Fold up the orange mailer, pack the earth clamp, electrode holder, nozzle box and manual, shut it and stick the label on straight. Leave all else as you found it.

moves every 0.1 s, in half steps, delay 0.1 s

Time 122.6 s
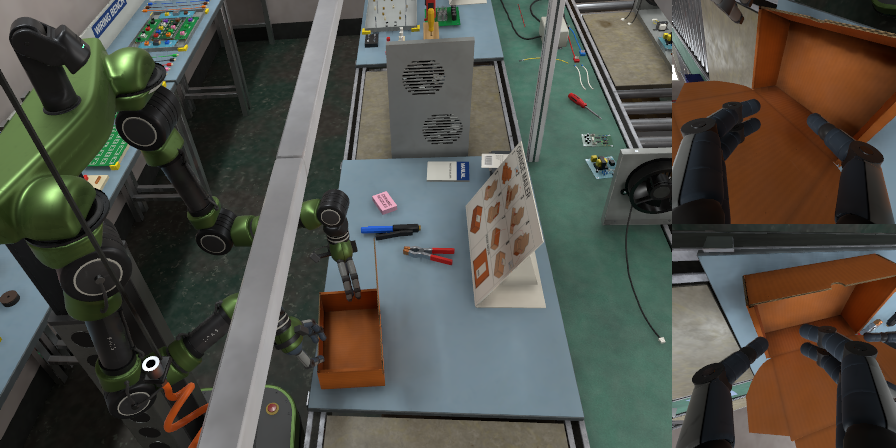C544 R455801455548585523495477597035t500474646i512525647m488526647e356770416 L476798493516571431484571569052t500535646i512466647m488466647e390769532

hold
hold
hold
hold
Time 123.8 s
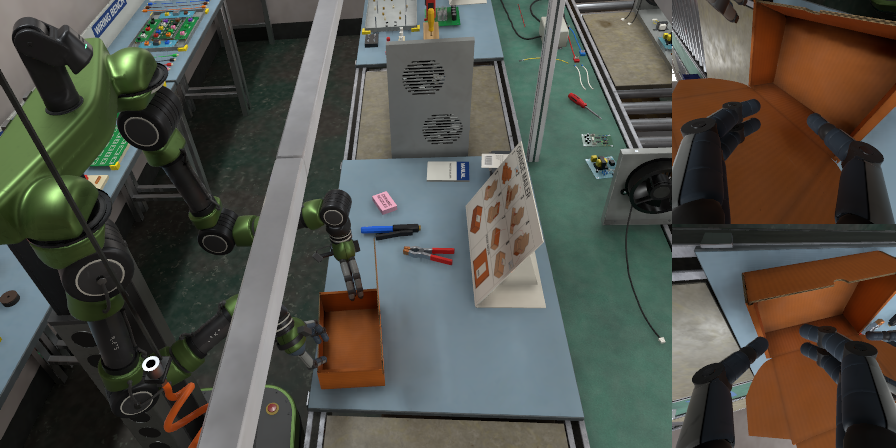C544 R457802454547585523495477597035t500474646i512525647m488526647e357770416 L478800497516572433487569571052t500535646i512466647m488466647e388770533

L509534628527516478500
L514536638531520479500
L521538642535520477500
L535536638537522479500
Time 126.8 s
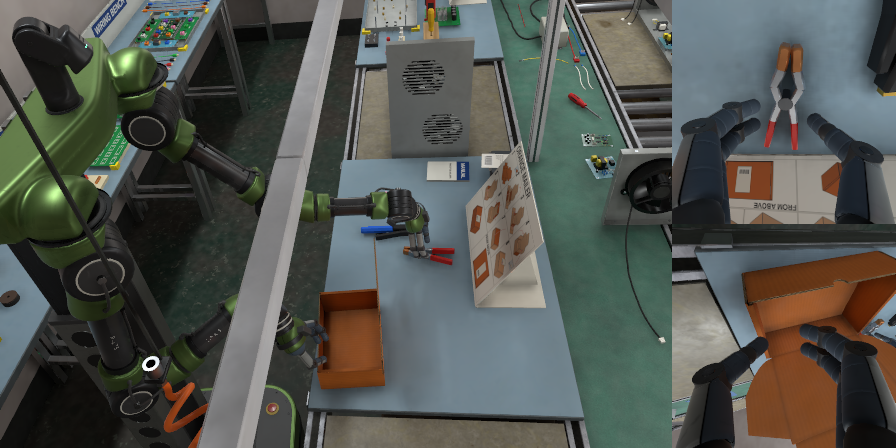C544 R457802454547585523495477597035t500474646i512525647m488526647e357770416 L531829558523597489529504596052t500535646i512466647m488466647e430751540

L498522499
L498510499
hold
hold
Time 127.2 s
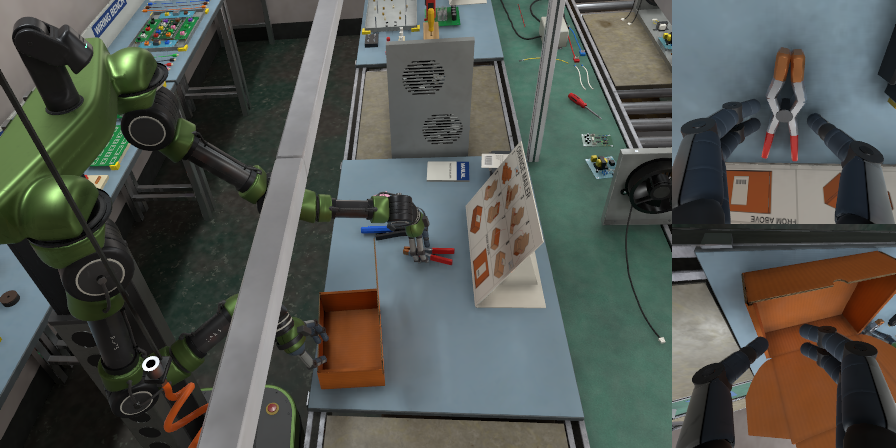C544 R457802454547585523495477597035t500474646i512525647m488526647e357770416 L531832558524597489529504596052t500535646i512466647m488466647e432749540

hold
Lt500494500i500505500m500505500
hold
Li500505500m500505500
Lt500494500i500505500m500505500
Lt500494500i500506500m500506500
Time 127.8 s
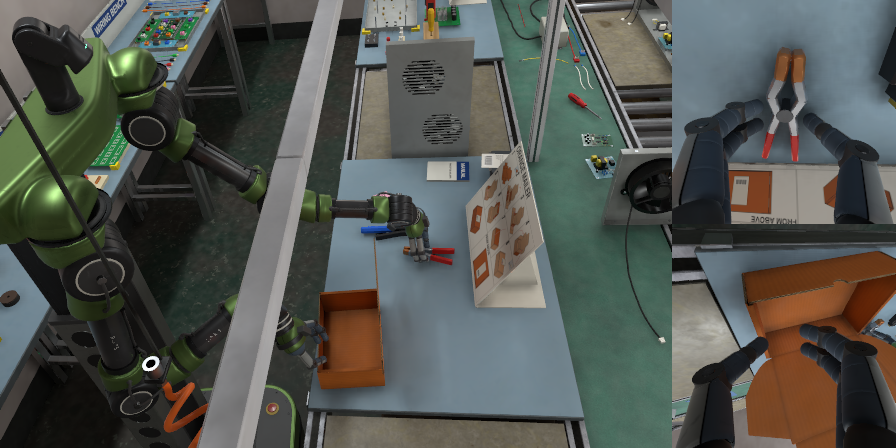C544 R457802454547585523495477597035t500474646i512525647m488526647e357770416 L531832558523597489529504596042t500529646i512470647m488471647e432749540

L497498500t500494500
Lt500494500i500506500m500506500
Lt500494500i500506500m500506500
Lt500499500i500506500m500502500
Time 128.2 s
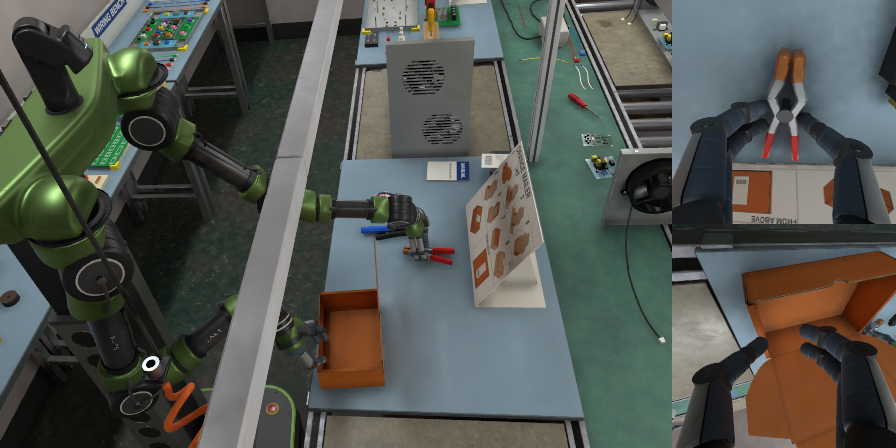C544 R457802454547585523495477597035t500474646i512525647m488526647e357770416 L531832558523597489529504596030t500523646i512475647m488476647e431750540

Lt500499499i500506499m500500499
Li500506500
Li500506499
Li500505500
Li500501499
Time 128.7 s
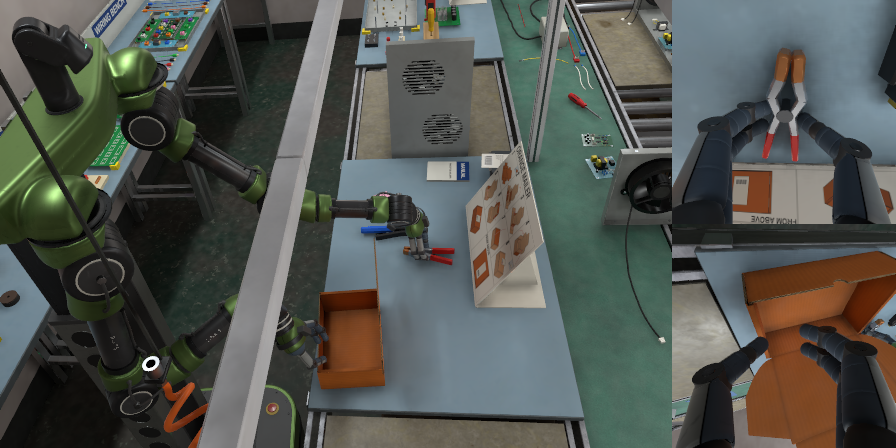C544 R457802454547585523495477597035t500474646i512525647m488526647e357770416 L531832558523597489529504596028t500523646i512480647m488476646e431750540

Lt500489496i500508497m500508498
Lt500479491i500516494m500515495
Lt500473488i500521492m500520493
Lt500477490i500519493m500518494
Lt500484494i500515495m500514496
Lm500515496
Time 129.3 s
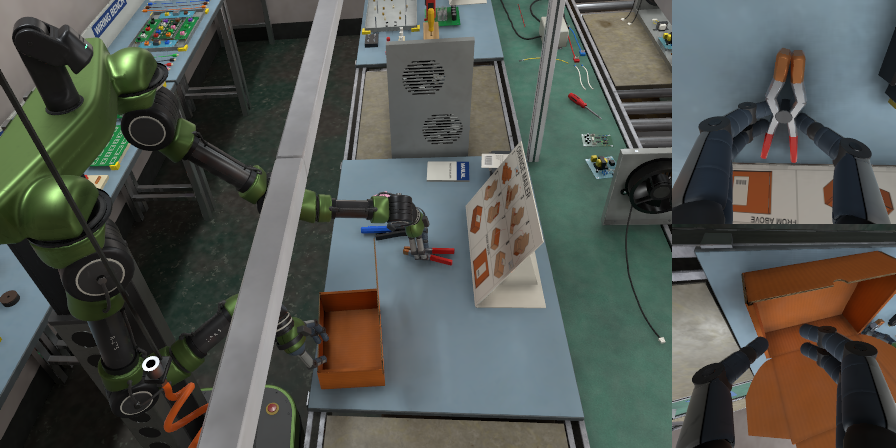C544 R457802454547585523495477597035t500474646i512525647m488526647e357770416 L531832558523597489529504596024t500520644i512481646m488477646e431750540

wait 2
L498486499
L498472499
L498454499
L496444499
L480444499500506500500t500483493i500516494m500516494
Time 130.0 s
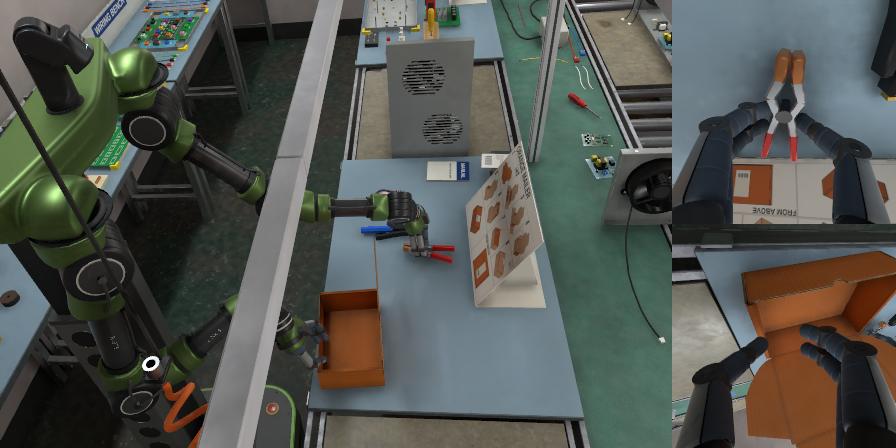C544 R457802454547585523495477597035t500474646i512525647m488526647e357770416 L531827558524597489529504596024t500520644i512481646m488477646e429751540

L460450498499514502500t500480492i500518493m500518493
L424454496496528502500t500478490i500520492m500520492
L393456493493542502500t500476490i500521492m500521493
L369456488492552503500
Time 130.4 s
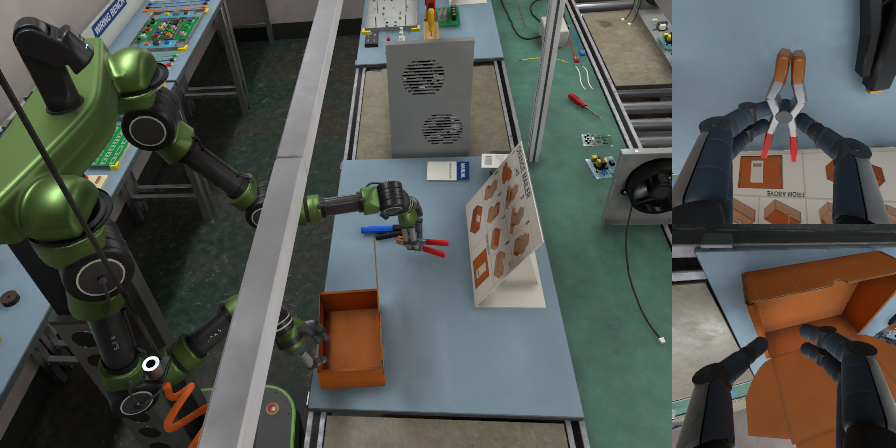C544 R457802454547585523495477597035t500474646i512525647m488526647e357770416 L522820557521597485541506591023t500520644i512482646m488477646e417759540

L357454486492556503500
L352452479492560503500
L350454472494562508500
L353454459497564510500
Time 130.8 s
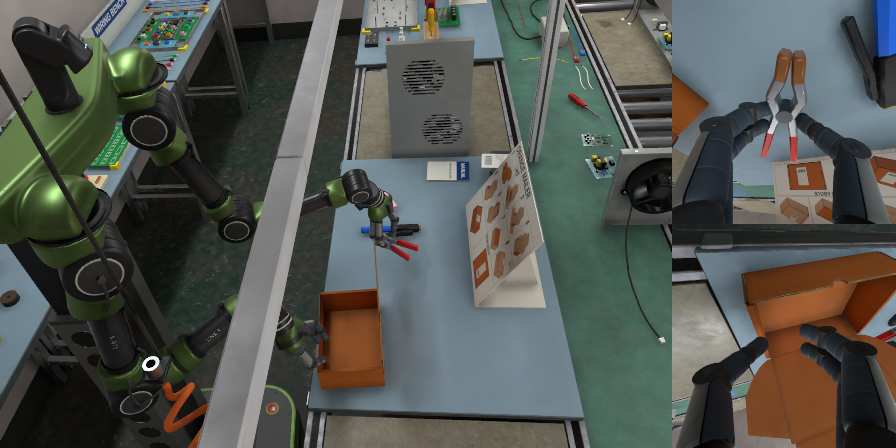C544 R457802454547585523495477597035t500474646i512525647m488526647e357770416 L498812554512596475567511573023t500520644i512482646m488477646e395768539

L359456446498566514500
L375462422500568516500
L391466399501566517500
L419476376501562517500
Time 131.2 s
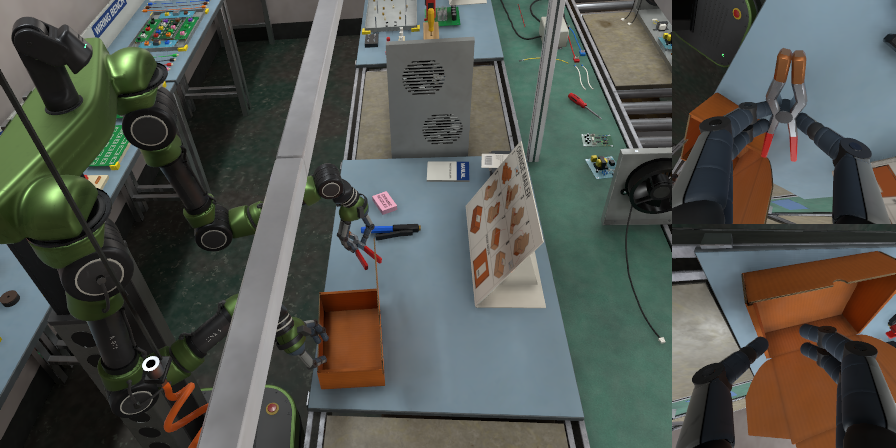C544 R457802454547585523495477597035t500474646i512525647m488526647e357770416 L477806543495596474588517544023t500520644i512482646m488477646e382771536

L442484359500554518500
L462496347499546517500
L475504342497540516500
L482510340494532516500
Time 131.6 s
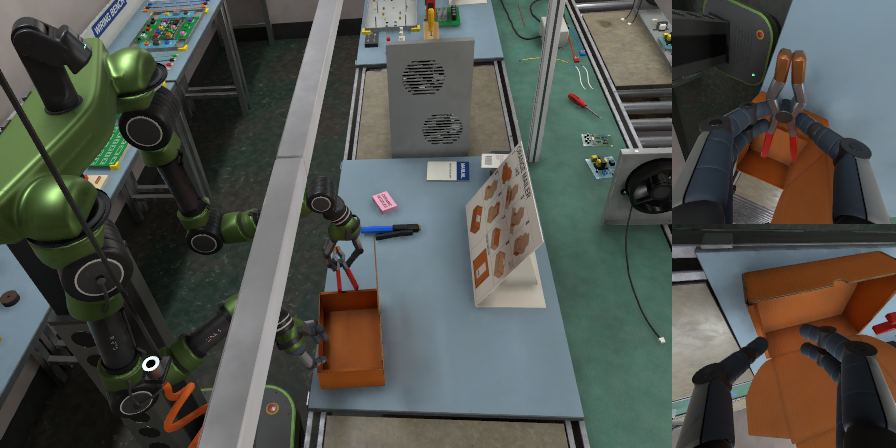C544 R457802454547585523495477597035t500474646i512525647m488526647e357770416 L469805523481596478595524521023t500520644i512482646m488477646e380771535

L487512339493526515500
L487512342490520515500
L489510349488516514500t500477491m500521492
L488506372487512512500
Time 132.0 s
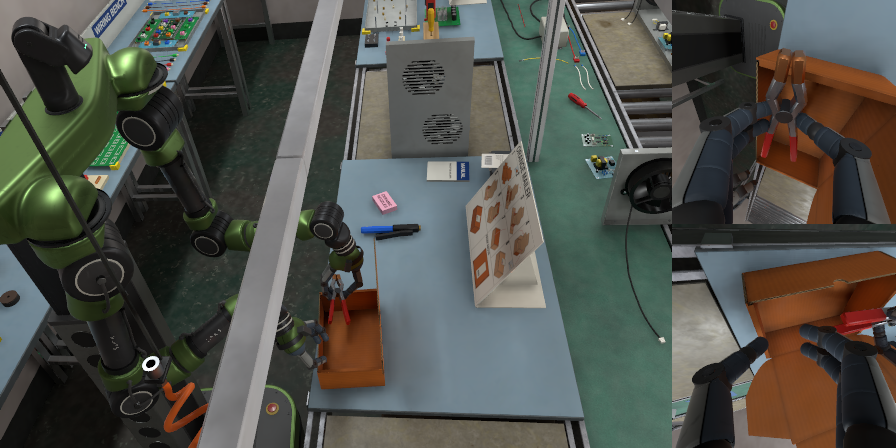C544 R457802454547585523495477597035t500474646i512525647m488526647e357770416 L467807498470593478595532505023t500520644i512482646m488477646e385770532

L489504399488508511500
L492500435
hold
L498498487
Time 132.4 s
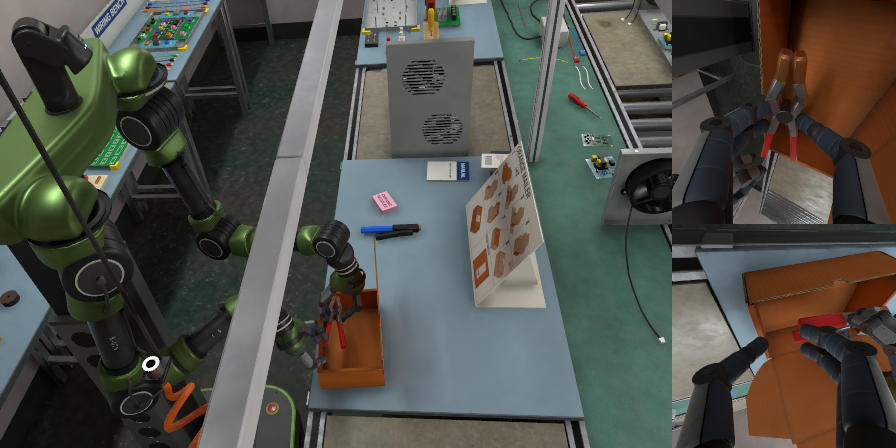C544 R457802454547585523495477597035t500474646i512525647m488526647e357770416 L465807482463590475593538499023t500521645i512482646m488478646e391769527

hold
hold
hold
L500520500
L500542500
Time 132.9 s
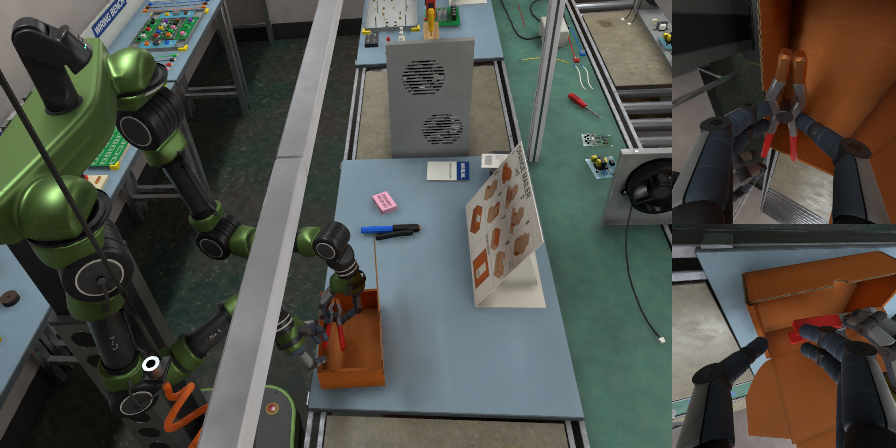C544 R457802454547585523495477597035t500474646i512525647m488526647e357770416 L465808481463589474593538499023t500521645i512482646m488478646e391769527

L497566500
L497578500
L497580500
L499574502
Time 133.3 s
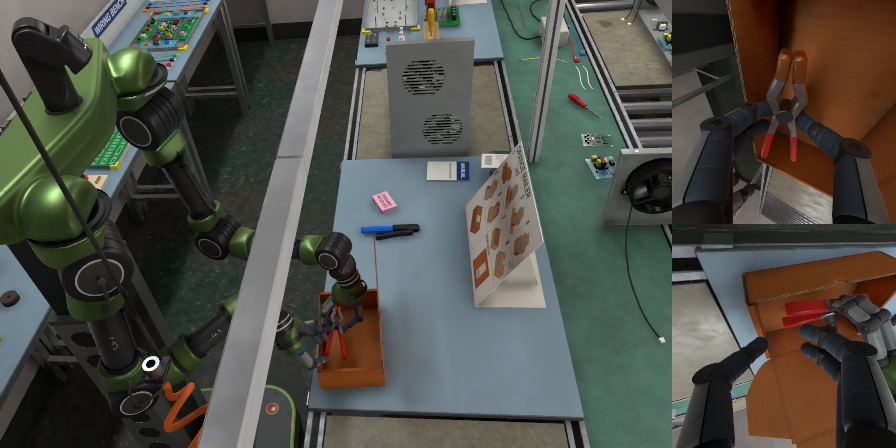C544 R457802454547585523495477597035t500474646i512525647m488526647e357770416 L465820481463589474593538499023t500521645i512482646m488478646e389769528

L499560502
L499544502
L497526500
hold
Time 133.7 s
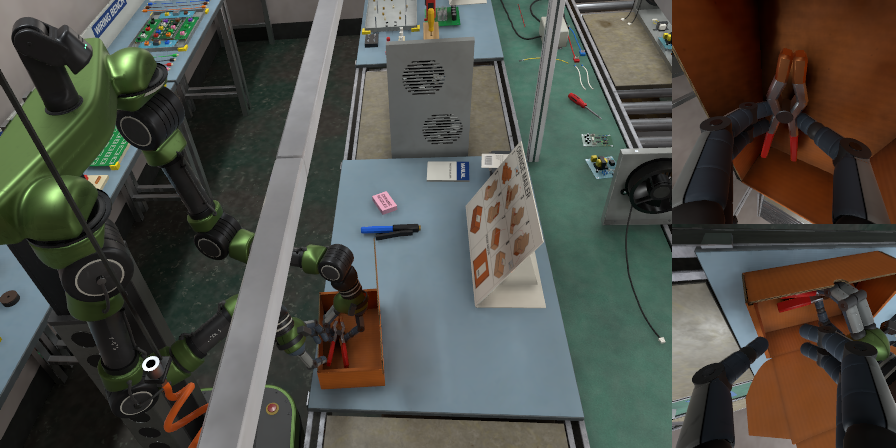C544 R457802454547585523495477597035t500474646i512525647m488526647e357770416 L465828481463589474593538499023t500521645i512482646m488478646e389769528

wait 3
Lt500488496i500510497m500511497
Lt500501500i500501500m500501500
Lt500501500i500499500m500499500
Lt500502500i500497500m500497500
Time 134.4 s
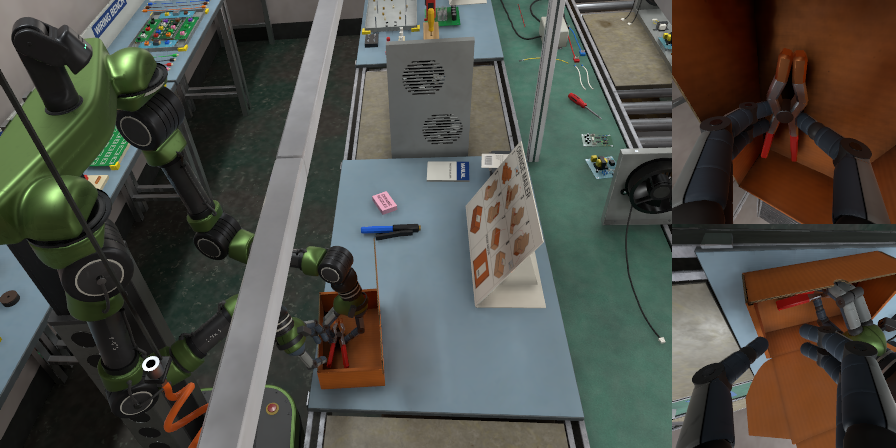C544 R457802454547585523495477597035t500474646i512525647m488526647e357770416 L465829481463589474593538499026t500523645i512482647m488477646e389769528

Lt500502500i500496500m500496500
L499500502
L499500502t500502500i500495500m500499500
Lt500502500
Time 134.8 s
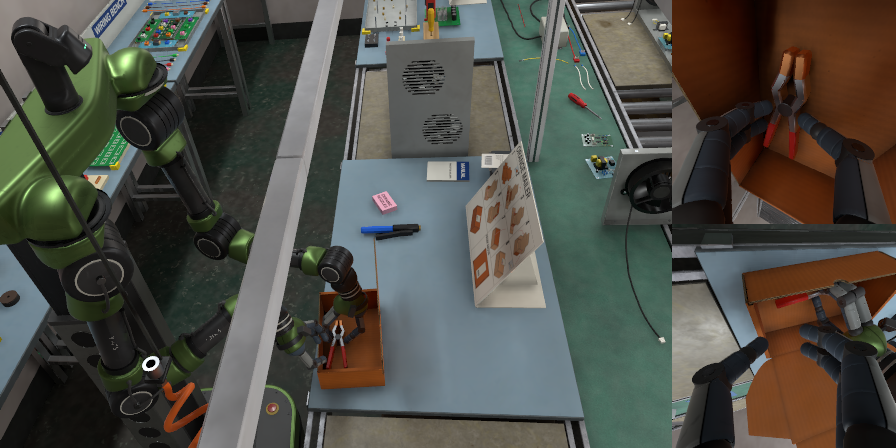C544 R457802454547585523495477597035t500474646i512525647m488526647e357770416 L465829481463589474593538499032t500525645i512478647m488474646e389769528

Li500496500
Li500498500
Lt500501500
hold
L498490499
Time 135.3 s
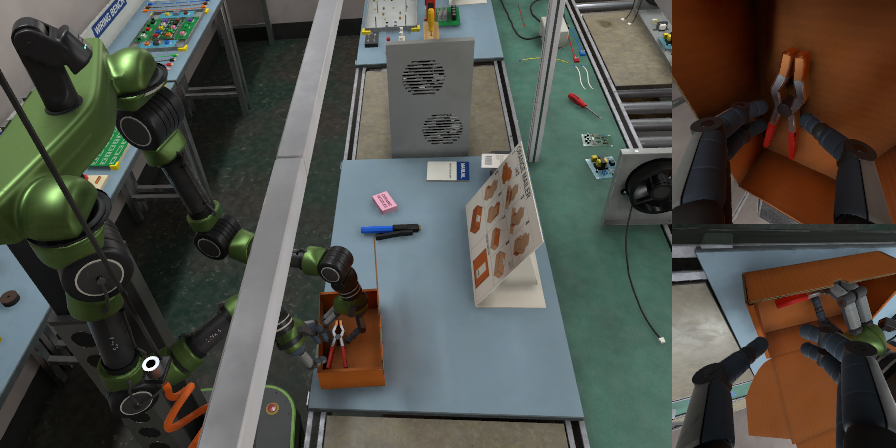C544 R457802454547585523495477597035t500474646i512525647m488526647e357770416 L465829482463589474593538499036t500527645i512474647m488474646e389769528

L498472499
L498446499
L499422502
L499410502
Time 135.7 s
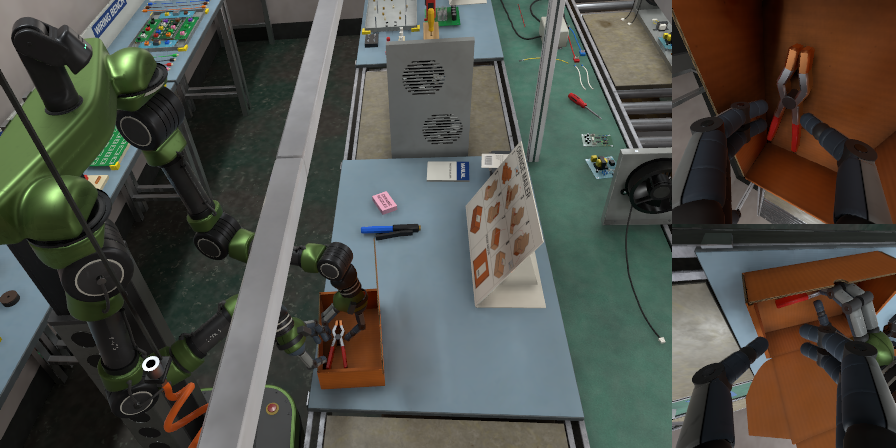C544 R457802454547585523495477597035t500474646i512525647m488526647e357770416 L465822481464590474593537499036t500527645i512474647m488474646e389769528

L499414502
L497432500
hold
hold
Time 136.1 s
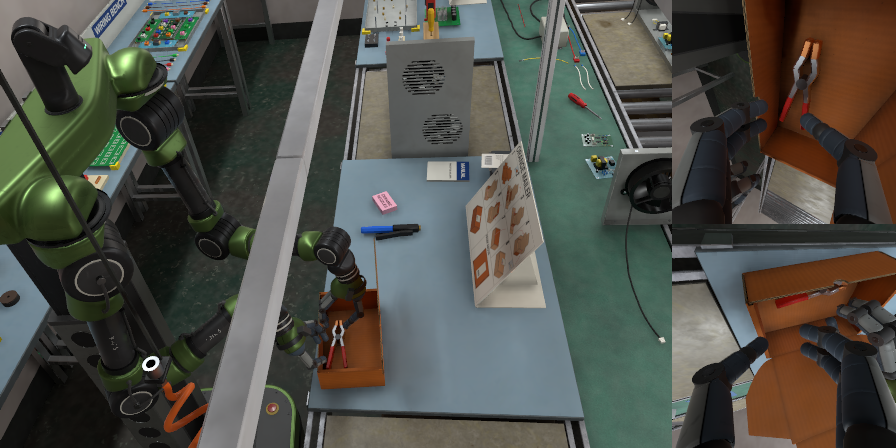C544 R457802454547585523495477597035t500474646i512525647m488526647e357770416 L465811482464590474593537499036t500527645i512474647m488474646e390769528

hold
hold
hold
L505494522501490498500t500505500i500495500m500496500
L511490549504478495500t500513500i500487500m500487500
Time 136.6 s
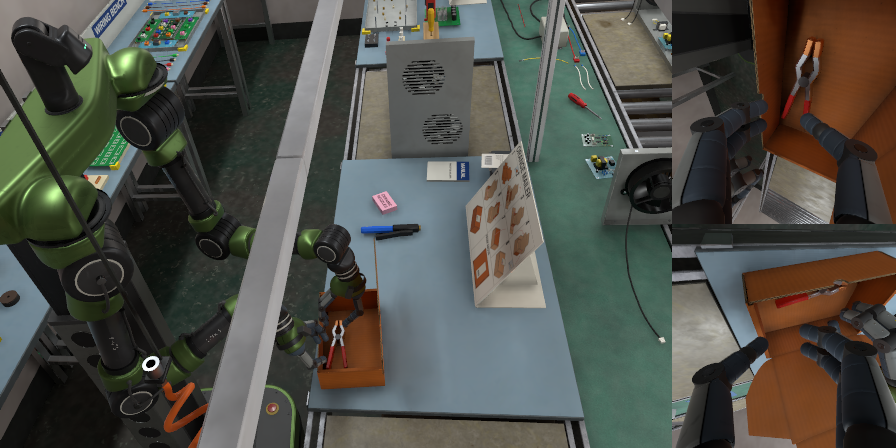C544 R457802454547585523495477597035t500474646i512525647m488526647e357770416 L465810481463589474593538499036t500527645i512474647m488474646e390769527

L520484585508462494500t500514500i500485500m500486500
L527482613511450491500t500511500i500489500
L532482635511442491500m500494500
L537484645512438489500
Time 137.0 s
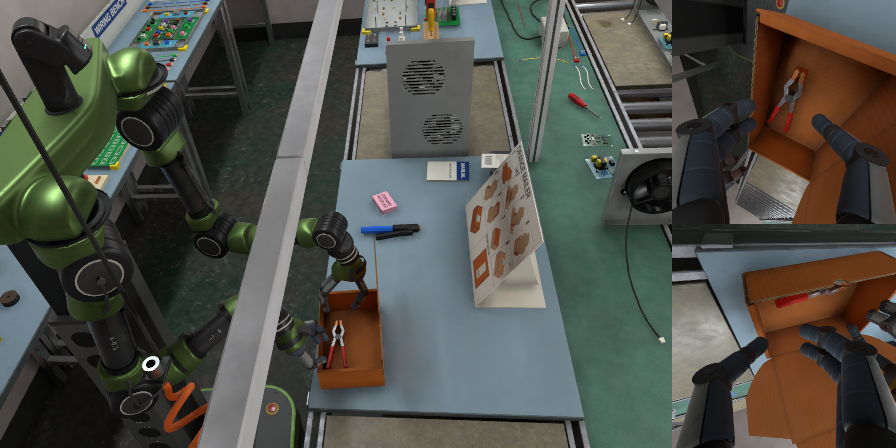C544 R457802454547585523495476597035t500474646i512525647m488526647e357770416 L470807498475592471591533524064t500541645i512460647m488460647e387770531

L540492650512436489500
L543498650512436489500
L547506648512438489500
L551512646512438489500
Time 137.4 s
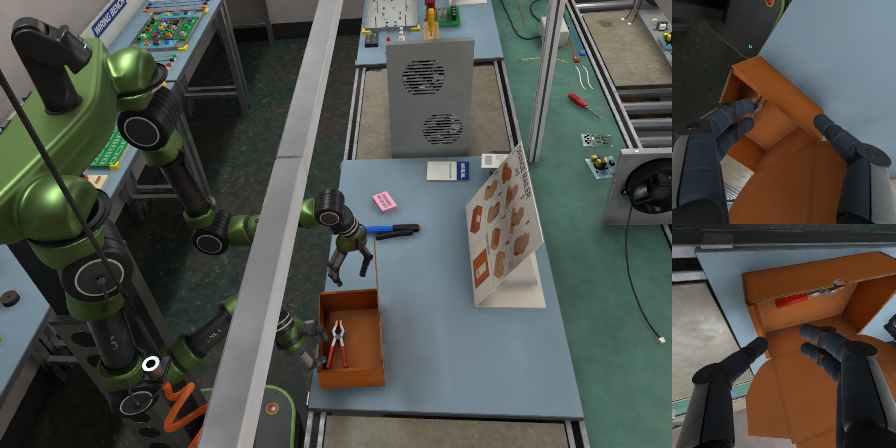C544 R457802454547585523495477597035t500474646i512525647m488526647e357770416 L477807522491595470578526557066t500542645i512460647m488459647e385770534

L554518646512440489500
L557522643512442489500
L561526641512444489500
L564530638513446488500
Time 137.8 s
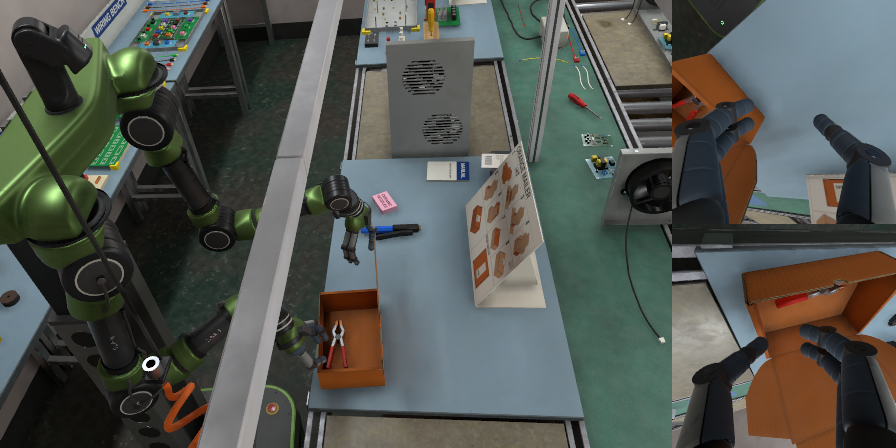C544 R457802454547585523495477597035t500474646i512525647m488526647e357770416 L487810545505597474556518581066t500542645i512459647m488459647e390769537

L568532636513448488500
L569536635513448488500
L568536629513450488500
L567536622513454488500
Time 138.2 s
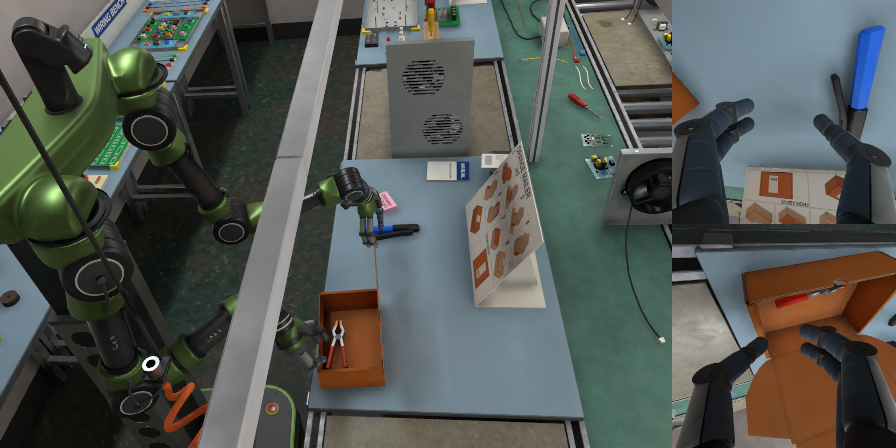C544 R457802454547585523495477597035t500474646i512525647m488526647e357770416 L498816567517597484531510594066t500542645i512459647m488459647e399767541

L556530603512462489500
L545522580511470491500
L528514550
hold
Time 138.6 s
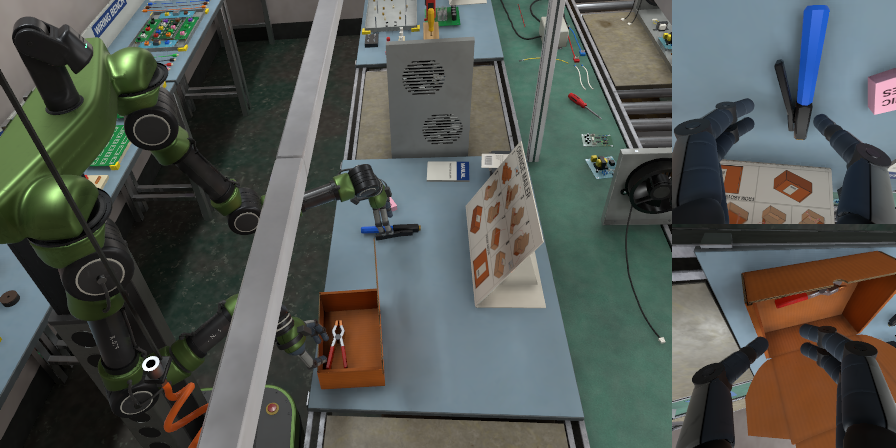C544 R457802455547585523495477597035t500474646i512525647m488526647e357770416 L506820581524597493515504599066t500542645i512459647m488459647e406764544

hold
L500498500
hold
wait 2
L499516504498494499500
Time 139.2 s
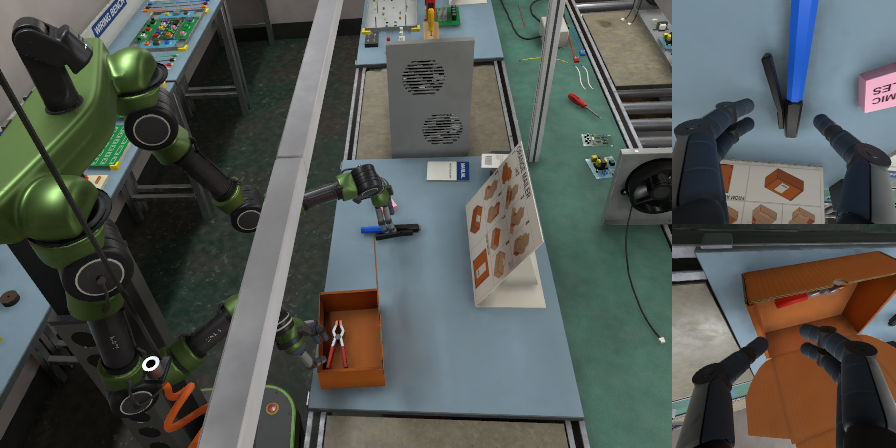C544 R457802454547585523495477597035t500474646i512525647m488526647e357770416 L508821584525597494513503599066t500542645i512459647m488459647e408763545

L499532507498488499500
L499546507
L499548504
L499544502
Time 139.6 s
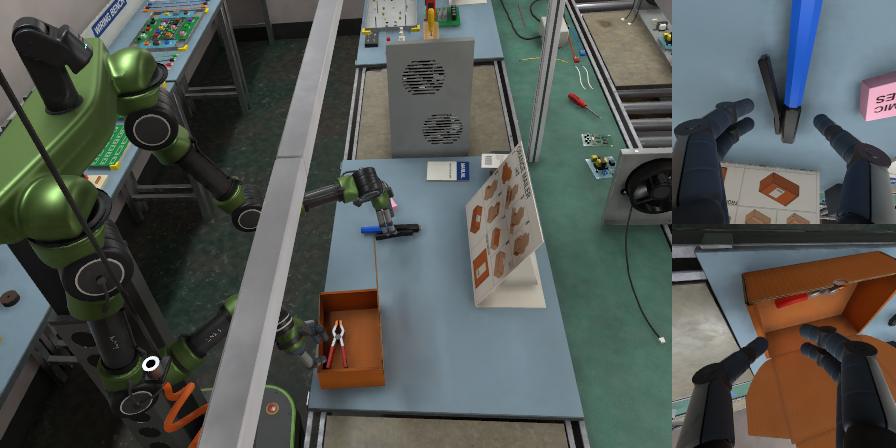C544 R457802454547585523495477597035t500474646i512525647m488526647e357770416 L508826585526597495508503600066t500542645i512459647m488459647e410762546

L498536499
L497522497
hold
hold
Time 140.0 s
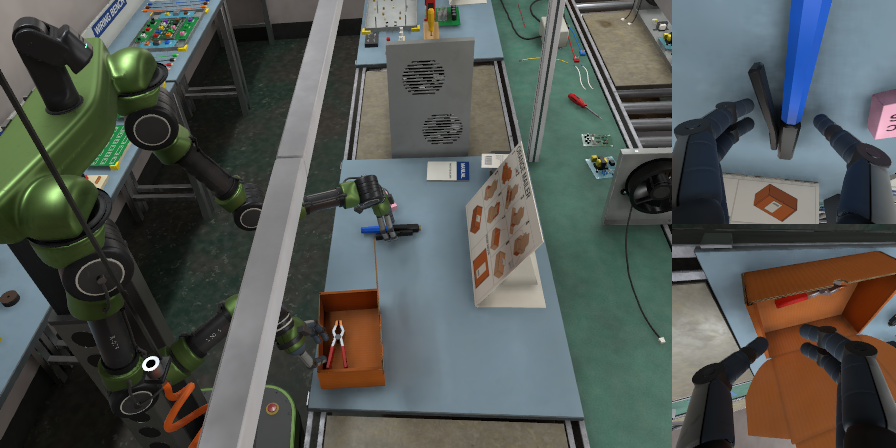C544 R457802455547585523495477597035t500474646i512525647m488526647e357770416 L508832585526596495507503600066t500542645i512459647m488459647e410762546

hold
hold
Lt500495500i500505500m500505500
hold
Lt500495500m500505500
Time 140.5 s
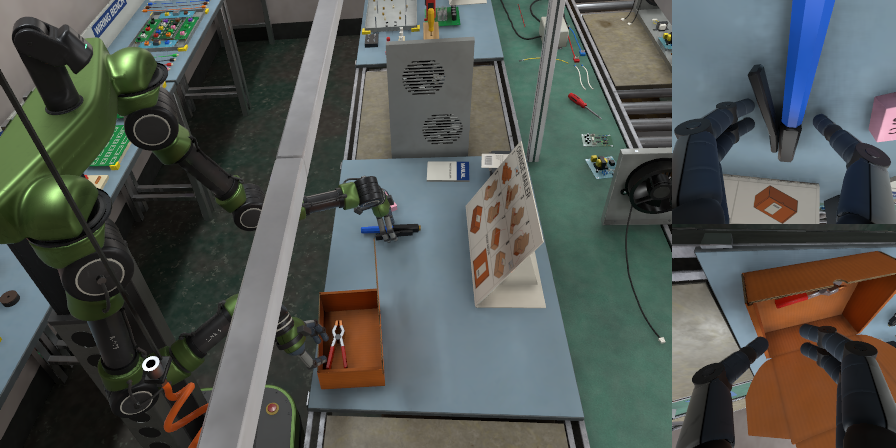C544 R457802454547585523495477597035t500474646i512525647m488526647e357770416 L508832585526596495508503600060t500539645i512462647m488462647e410762546

Lt500495500i500505500m500505500
Lt500495500i500505500m500505500
Lt500495500i500505500m500505500
Lt500495500i500506500m500505500
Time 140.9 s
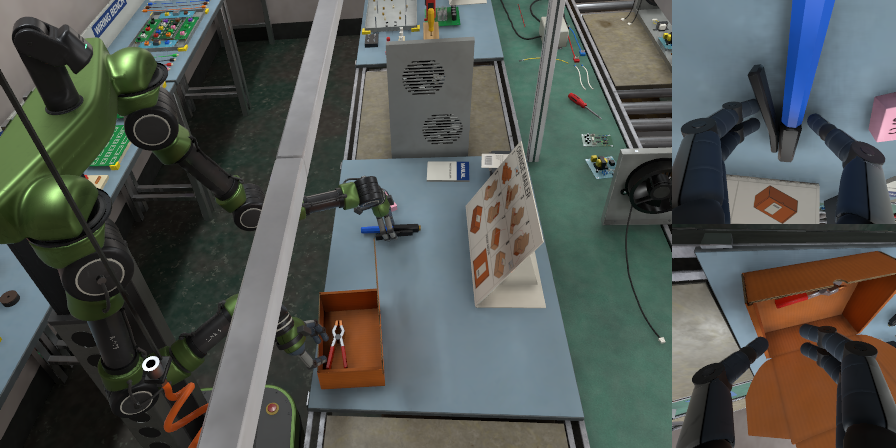C544 R457802454547585523495477597035t500474646i512525647m488526647e357770416 L508832585526596495508503600049t500534645i512467647m488467647e410762546

Lt500495500i500506500m500505500
Lt500495500i500501500m500505500
Lt500495500m500505500
Lt500500501m500505500
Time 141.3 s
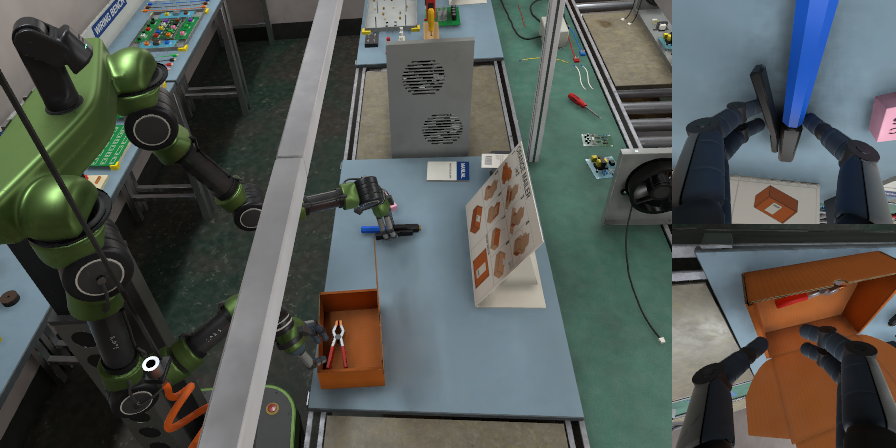C544 R457802454547585523495477597035t500474646i512525647m488526647e357770416 L508832584526596495508503600041t500529645i512470647m488472647e410762546

Lt500501500m500505500
Lt500495499i500505499m500503499
Lt500484495i500513497m500511497
Lt500475491i500520495m500518494
Lt500473489i500521494m500521493
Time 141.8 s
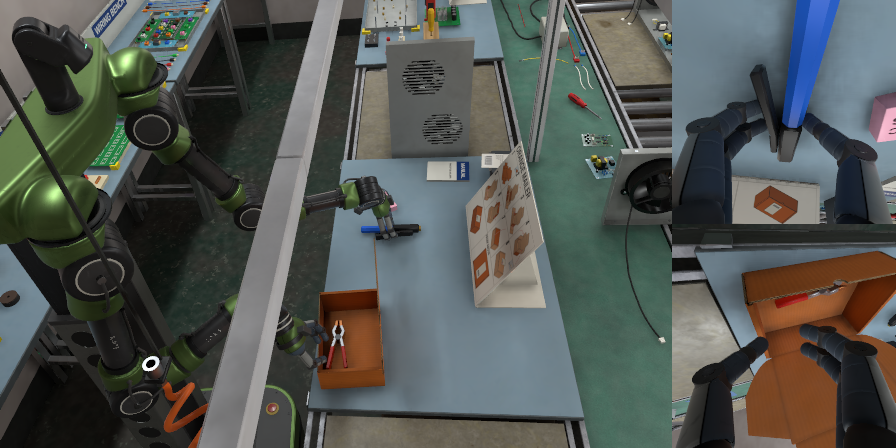C544 R457802454547585523495477597035t500474646i512525647m488526647e357770416 L508832585526597495508503600036t500526645i512471647m488475646e410762546

Li500522493
Lm500522492
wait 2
R499500483 L498484499
R497500466 L498472499
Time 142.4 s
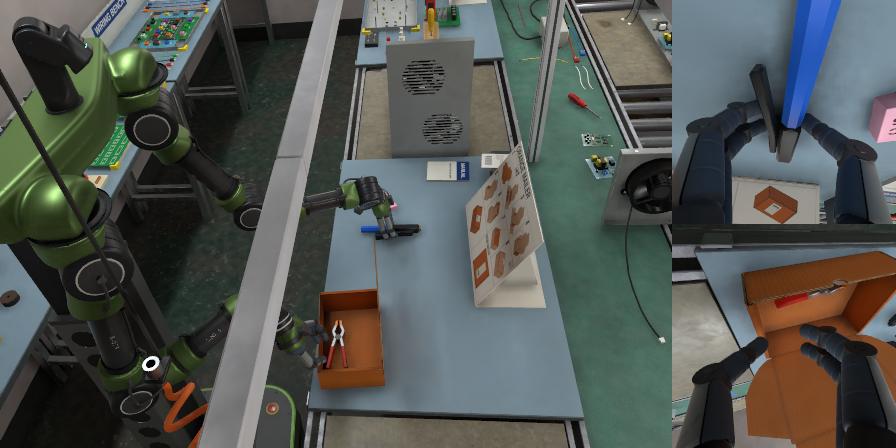C544 R457802454547585523495477597035t500474646i512525647m488526647e357770416 L508832585526597495508503600035t500526644i512471646m488475646e410762546

R497498445 L500454500
R496498431 L497446497
R497498429 L486444488502504501500
R495500438 L471450473500510503500
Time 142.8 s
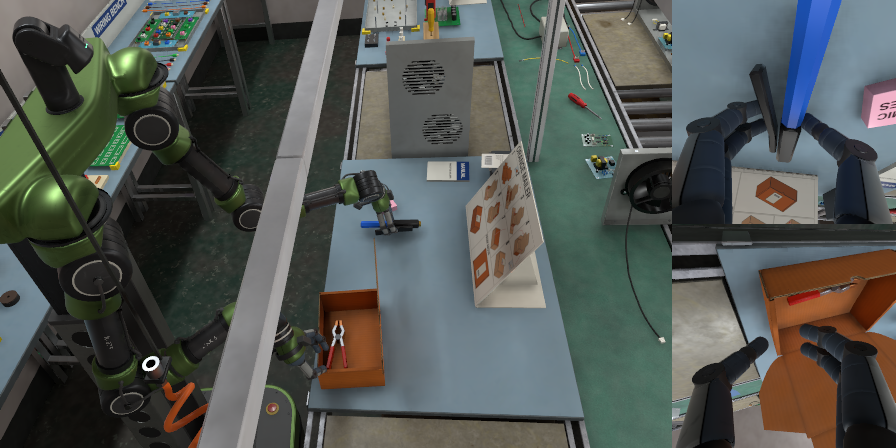C544 R457802445547585523495476597035t500474646i512525647m488526647e351769416 L507825584526597495508503600035t500526644i512471646m488475646e409763546

R495500459 L449454449500520503500
R497498479 L429458426499530504500
L412458409499538504500
L404456397499544504500
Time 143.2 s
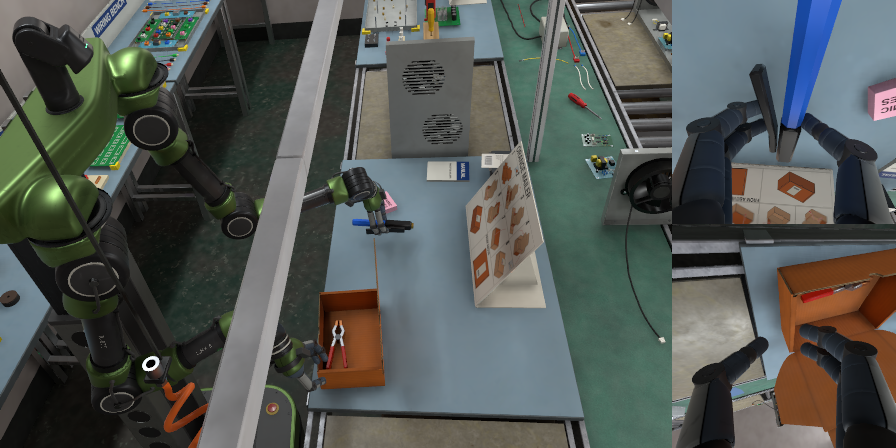C544 R456802440547585523495476597035t500474646i512525647m488526647e349768417 L500819576523597492519503598035t500526644i512471646m488475646e401766543

L399456390499548504500
L397456386500550503500
L400458383500552503500
L405460380502554501500
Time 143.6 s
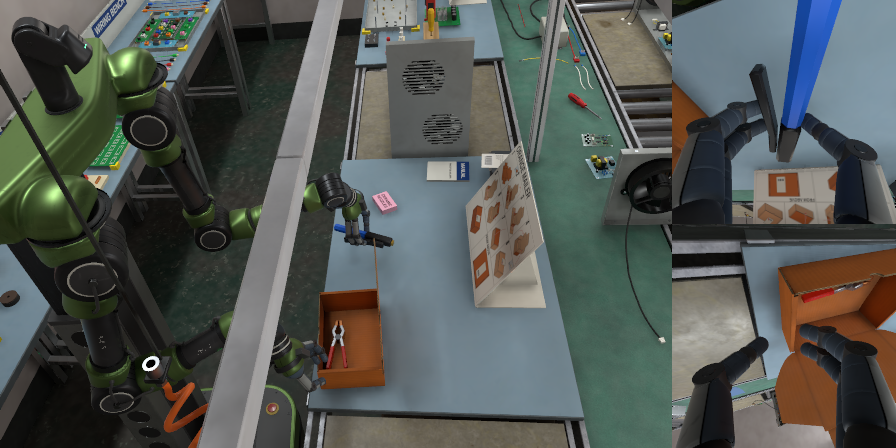C544 R456802439547585523495477597035t500474646i512525647m488526647e349768417 L482811556518598487547503588035t500526644i512471646m488475646e379771536

L413462374500556500500
L425466365501560498500
L446470357501562496500
L467476351502564491500
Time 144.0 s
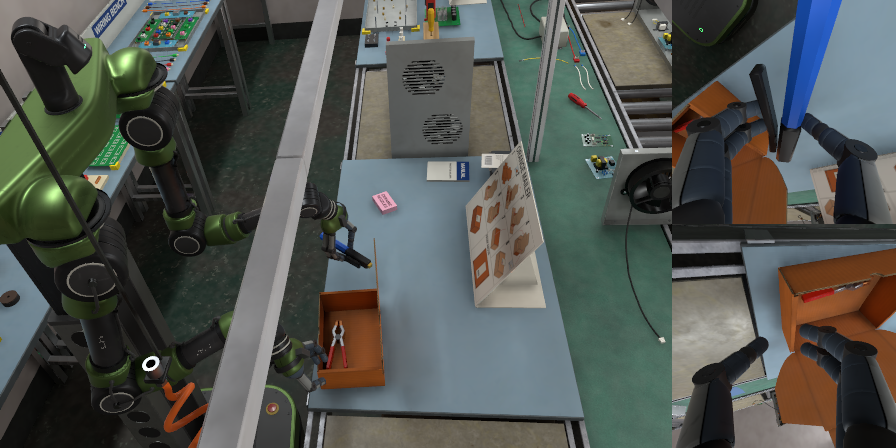C544 R456802439547585523495477597035t500474646i512525647m488526647e349768417 L469806535513598483573502569035t500526644i512471646m488475646e365771535

L489484346502564488500
L509492345502564486500
L525500345501562483500
L534504345500560479500
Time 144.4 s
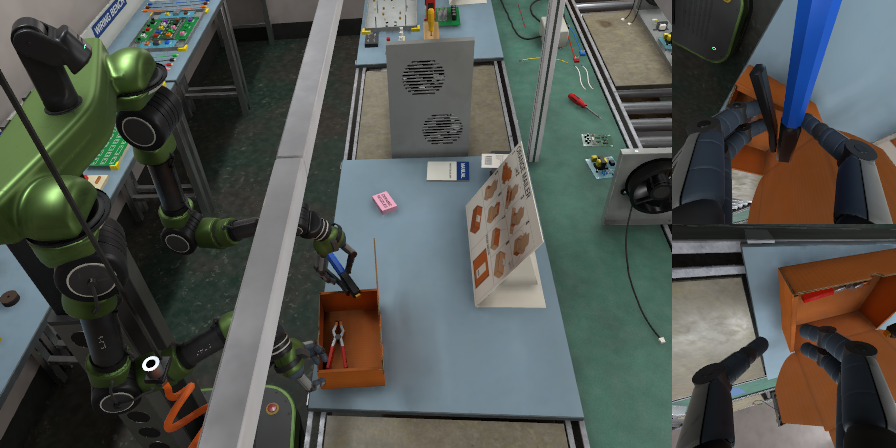C544 R456802439547585523495477597035t500474646i512525647m488526647e349768417 L469804510514597481592495539035t500526644i512471646m488475646e365771537

L539510349501558477500
L541510356499556476500
L536512378500548479500
L529508404499538483500
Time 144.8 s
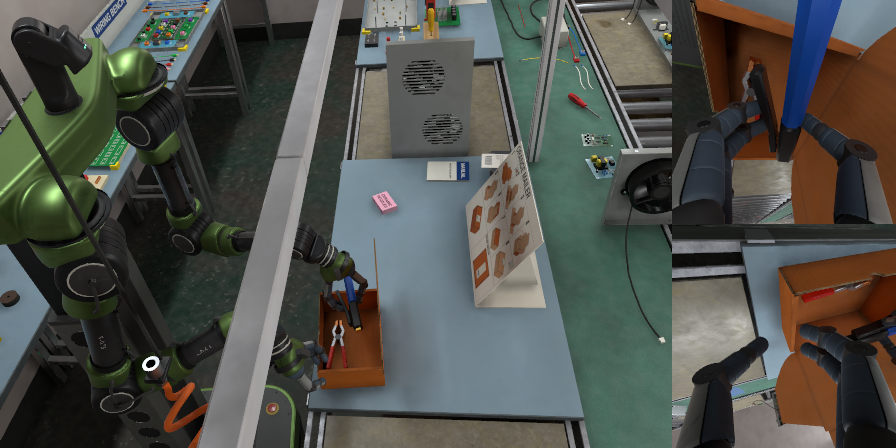C544 R457802439547585523495477597035t500474646i512525647m488526647e349768417 L476806487518595477598483509035t500526644i512471646m488475646e371771535

L519506440
L510502469
hold
L500498497498502499500
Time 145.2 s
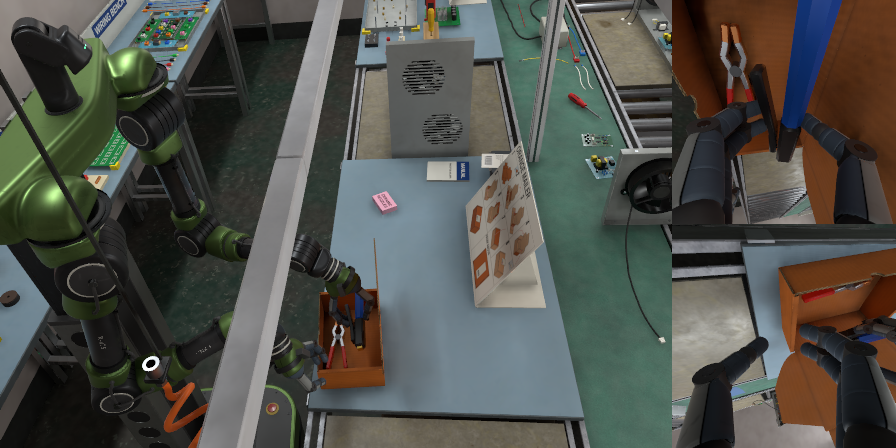C544 R456802439547585523495477597035t500474646i512525647m488526647e349768417 L479807480520595474598479499035t500526644i512471646m488475646e374771533

hold
hold
hold
L497520500
L497544500
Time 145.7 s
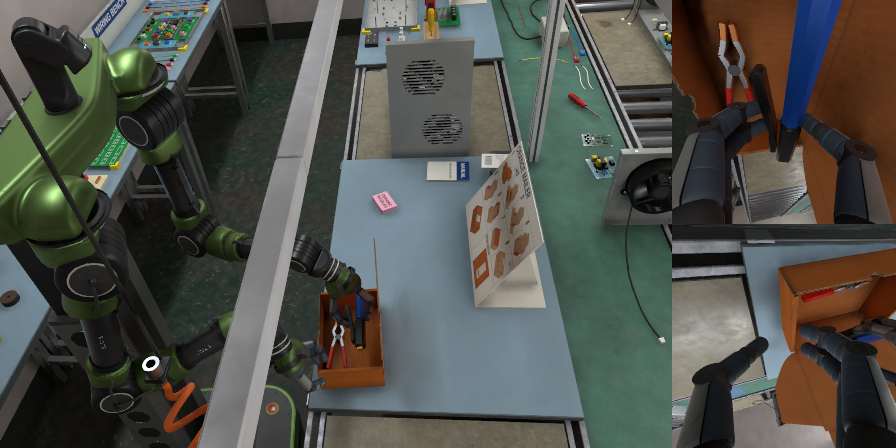C544 R456802439547585523495477597035t500474646i512525647m488526647e349768417 L479807480520594474598479499035t500526644i512471646m488475646e374771533

L497570500
L498580499
L498582499
L498576499t500476491i500522493
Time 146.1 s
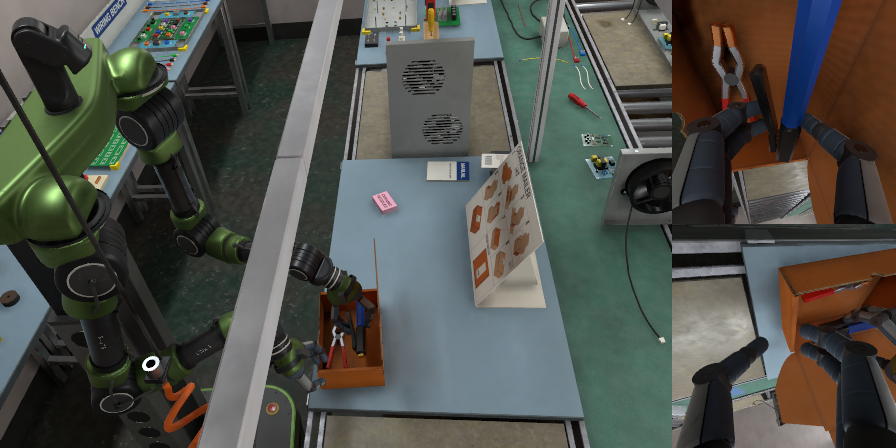C544 R456802439547585523495477597035t500474646i512525647m488526647e349768417 L479818479520594474598479499035t500526644i512471646m488475646e374771534

L497562500
L497546500
L497528500
hold
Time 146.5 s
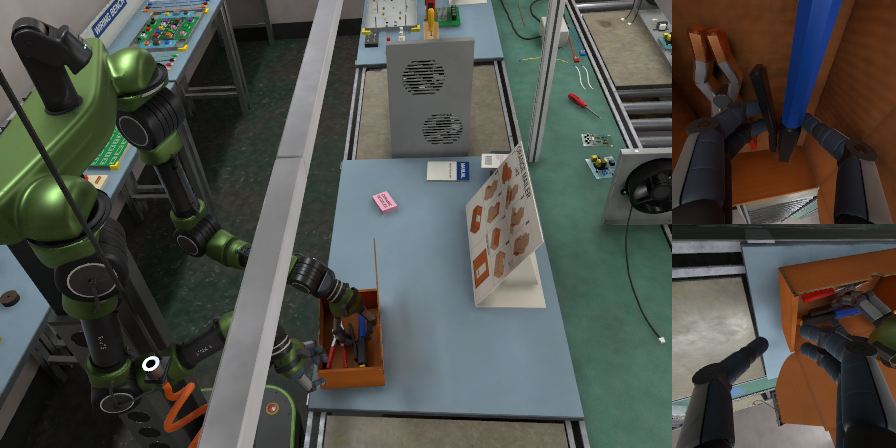C544 R456802439547585523495477597035t500474646i512525647m488526647e349768417 L479828479520594474598479499035t500526645i512471646m488475646e374771534

hold
hold
hold
Lt500481494i500517496m500517495
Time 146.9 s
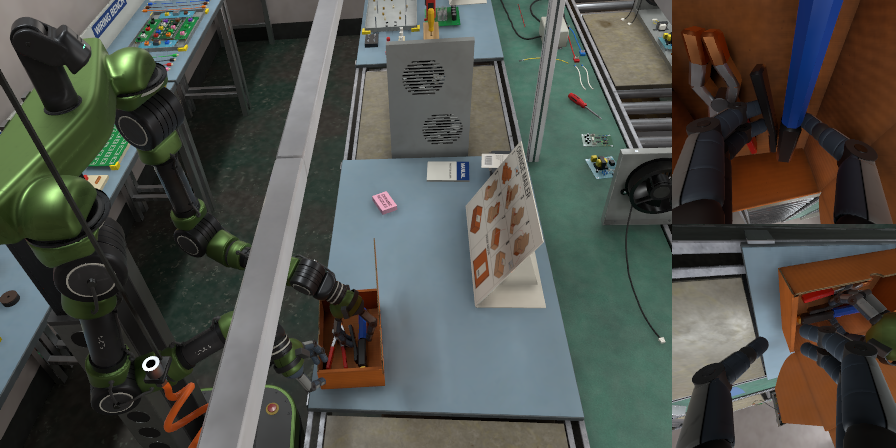C544 R456802439547585523495477597035t500474646i512525647m488526647e349768417 L479829479520594474598479499035t500526645i512472646m488475646e374771533

Lt500494499i500506499m500506499
Lt500501500i500499500m500499500
Lt500502500i500498500m500498500
Lt500502500i500496500m500497500
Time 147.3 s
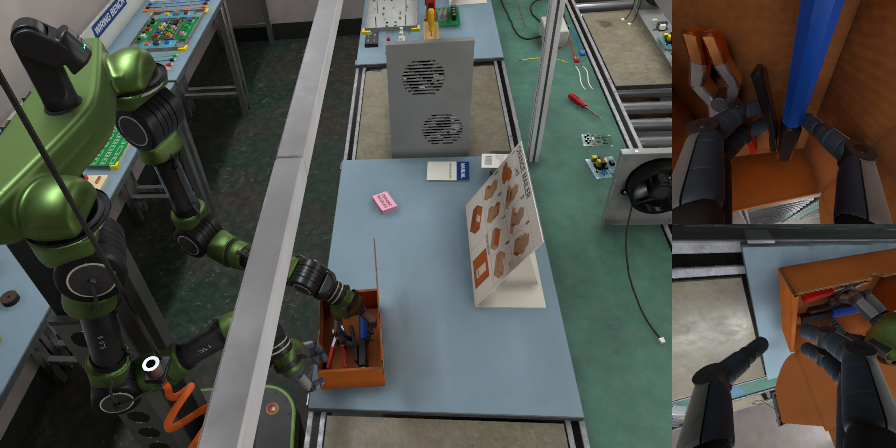C544 R456802439547585523495477597035t500474646i512525647m488526647e349768417 L479829479519595474598480499039t500528645i512471646m488474647e375771533

Lt500502500i500496500m500497500
hold
Li500495501
hold
Li500494501
hold
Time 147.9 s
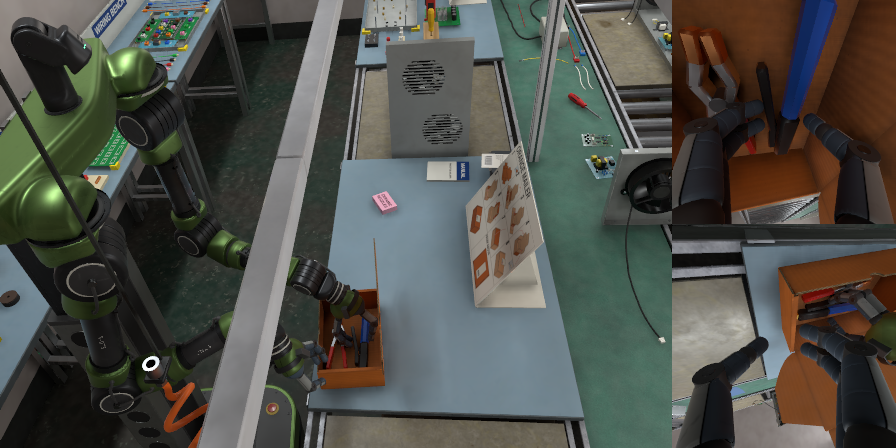C544 R456802439547585523495477597035t500474646i512525647m488526647e349768417 L479829479520594474598479499043t500530645i512469646m488471647e374771533

Li500494500
L495504503i500493500
L495488503
L495466503
L496434502
L497408500t500501500i500504500m500497500
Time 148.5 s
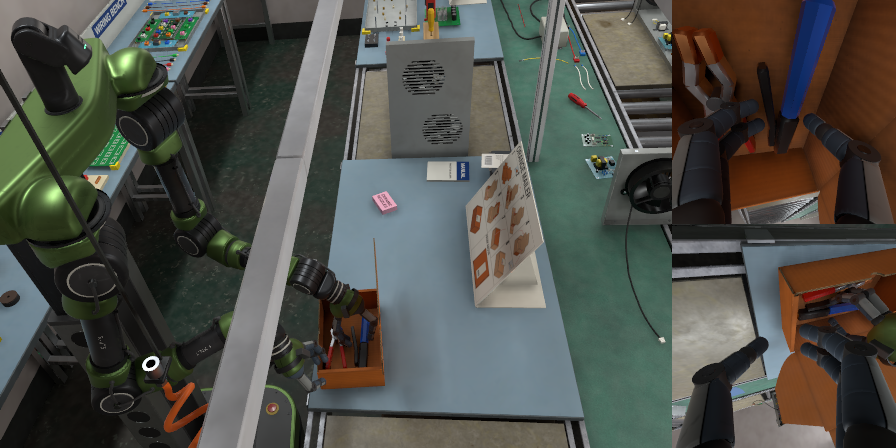C544 R456802439547585523495477597035t500474646i512525647m488526647e349768417 L479826479520594474598479499046t500530645i512463646m488471647e374771534

L497404500t500502500
L497416500i500505500
L497444500
hold
